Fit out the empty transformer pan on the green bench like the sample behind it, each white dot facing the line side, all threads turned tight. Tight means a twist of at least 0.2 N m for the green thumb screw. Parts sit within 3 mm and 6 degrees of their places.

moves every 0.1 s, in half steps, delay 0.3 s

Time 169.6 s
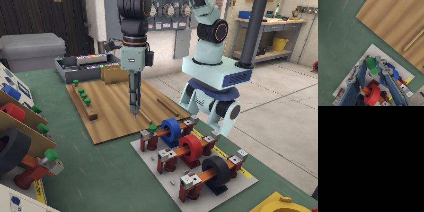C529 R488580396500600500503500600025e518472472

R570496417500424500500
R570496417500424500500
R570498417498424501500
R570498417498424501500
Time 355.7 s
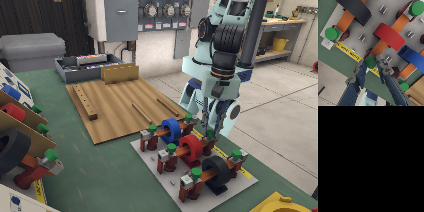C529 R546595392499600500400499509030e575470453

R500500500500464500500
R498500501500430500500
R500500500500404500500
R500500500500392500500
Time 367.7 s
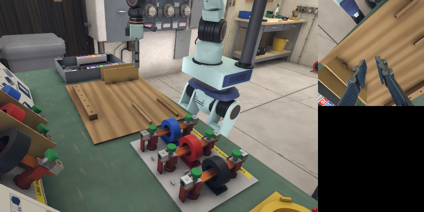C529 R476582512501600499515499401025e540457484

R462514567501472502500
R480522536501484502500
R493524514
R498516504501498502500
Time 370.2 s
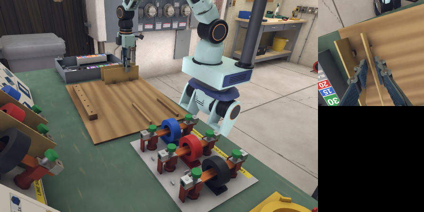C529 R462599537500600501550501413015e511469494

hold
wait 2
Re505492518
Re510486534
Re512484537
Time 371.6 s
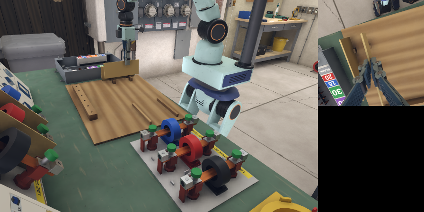C529 R463587535500600501549501413003e520461502

R556486381498498501500
R558490382
R558488382
R556488381497500499500
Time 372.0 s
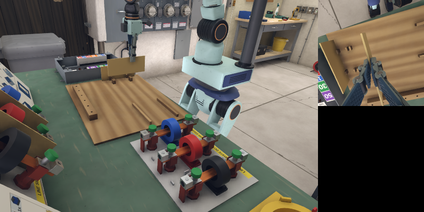C529 R473578514499600501550502413003e539453500

R556488381496500500500
R558488382
R556488383
R556488381497500499500
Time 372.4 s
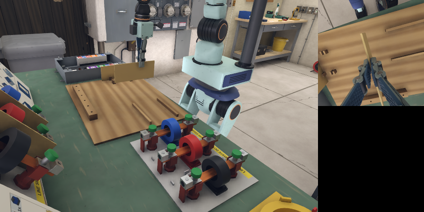C529 R486576488498600501550502414003e552450503

R556488381
R556488381496498500500
R555488379
R555488379
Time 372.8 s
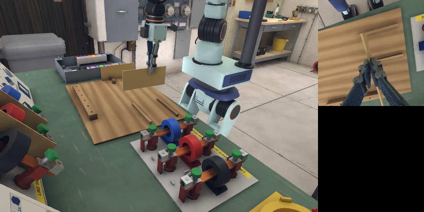C529 R498574463497600500550502414003e557450504

R557490378498500501500
R557490378
R556490381
R556492381e506518435
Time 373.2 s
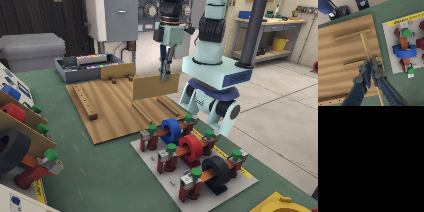C529 R510571437496600499551501414003e557450497

R554506384496500500500e507522426
R548540400e504528421
R533570426
R516586459
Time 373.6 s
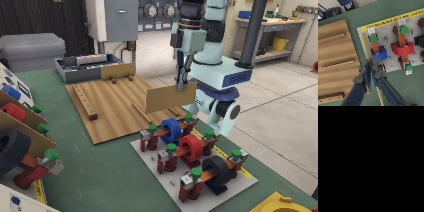C529 R523569411495600499551501414003e557454483

R505584485
R500562500
R499536503
R498518501
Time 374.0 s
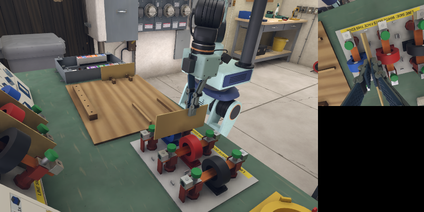C529 R530585397495600498551501414003e557460466

R498510501
R498504501
hold
hold
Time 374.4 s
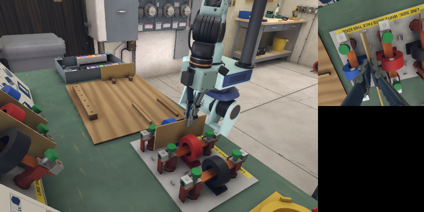C529 R530592397495600497551500414003e556464461

R498510501
R498520501
R501526502
R501524502
R501518502500500500500
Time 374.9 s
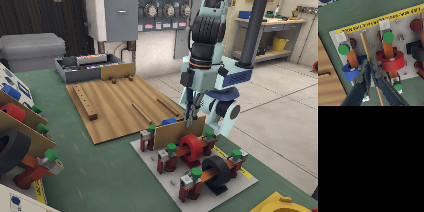C529 R529593398495600497551500414003e556464461

R503512501502500499500
R500508500502500496500
R496506498503500493500
R496506498503500493500
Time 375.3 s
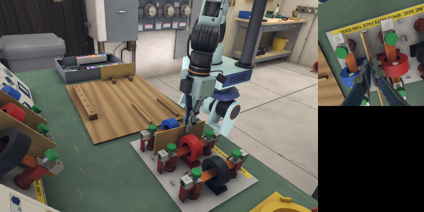C529 R530598398495600498551501414003e555466458

R496504498502500496500
R499502498
hold
hold
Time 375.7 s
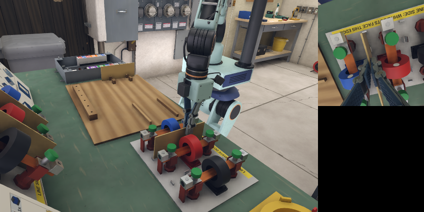C529 R529600398499600500551500414003e552468456

R500502500500500500510
hold
hold
hold
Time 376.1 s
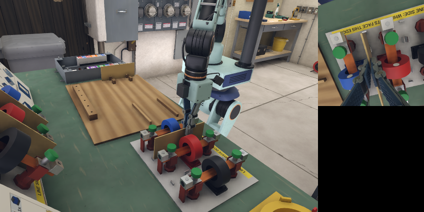C529 R529600397500600500551501414003e552468456

R500488500
R500470500
R498440501
R498406501
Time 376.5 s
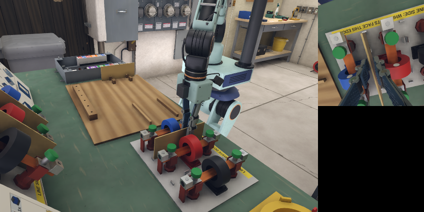C529 R529600398500600501551501414016e552468455

R493402514
R483424537
R469456567
R453484594
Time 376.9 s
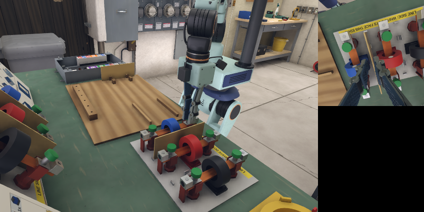C529 R529585398499600500551500414016e554463462

R447502610
R445506614
R446506613
R445506614
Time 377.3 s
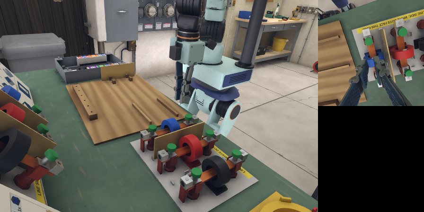C529 R521577414500600500551500414016e554456476

R445506614501502502510
R445504614
R446504613
R445506614
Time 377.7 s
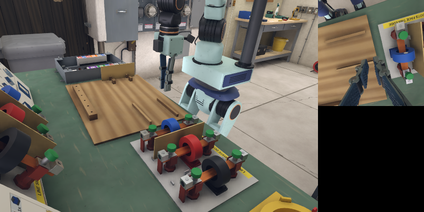C529 R509578439500600500551500414016e553452489

R445506614
R445506614
R443506615
R445506614
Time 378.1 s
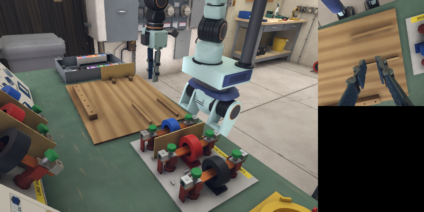C529 R497579463500600499551499414026e553451498

R444506612
R444506612
R443506615503502501500
R443506615
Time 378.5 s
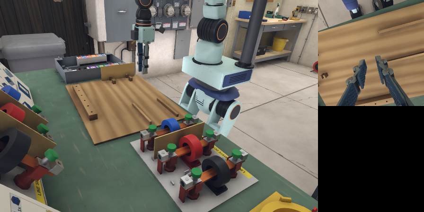C529 R485581488500600499551499414026e549451501

R443506615e441520497
R443506615
R444506612
R445506614
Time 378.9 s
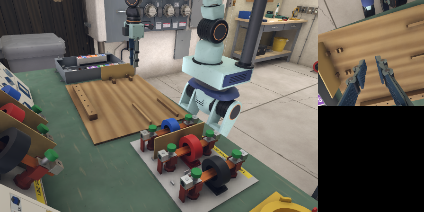C529 R473582512500600500550499413026e540453501

R449508606
R457510589
R469516563
R483522532
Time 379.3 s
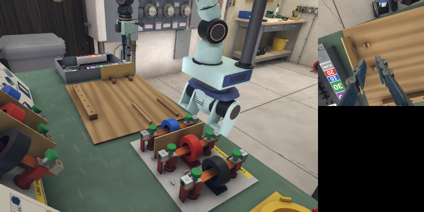C529 R461583537501600500550499413026e525459504

R493522512
R498514501
R500508500
hold
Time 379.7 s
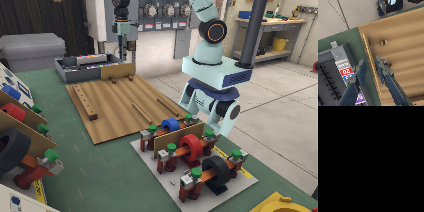C529 R455587549501600500550500413026e515465509

hold
hold
R500514500
R500528500
R500538500
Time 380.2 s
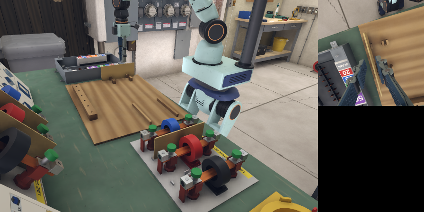C529 R455588549500600500550500413026e513465509

R500538500
R502530499
R500520500
R500512500
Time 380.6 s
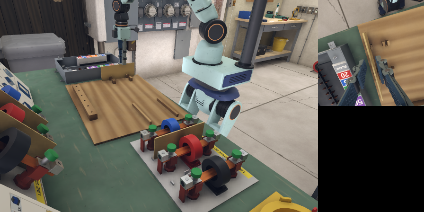C529 R455593549500600501550500413026e511467510

R500506500
hold
R500500500
R500500500500502500474
